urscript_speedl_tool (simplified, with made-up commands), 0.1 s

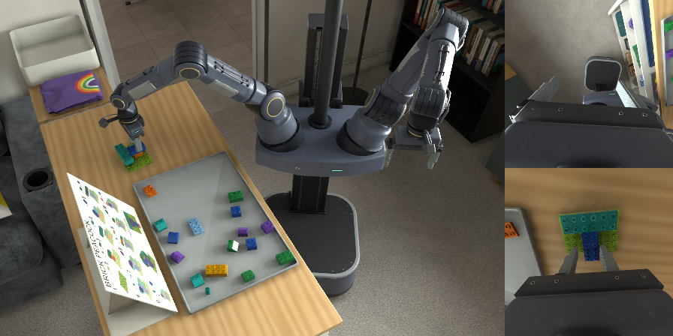R -437 1284 1260, 0 100 0, -56 0 83, 42. L 425 1038 936, 0 100 0, -100 0 7, 110. Base. Camera 1348, -1 75 66, 100 1 0

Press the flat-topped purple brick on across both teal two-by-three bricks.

right: speedl(in_tool([-0.058, -0.170, -0.036, 0.00, 0.00, 0.00]), a=5)
right: rq_move(143)
left: speedl(in_tool([-0.002, -0.004, 0.000, 0.00, 0.00, 0.00]), a=5)
left: rq_move(0)
set_base([0.000, 0.000, 0.00])
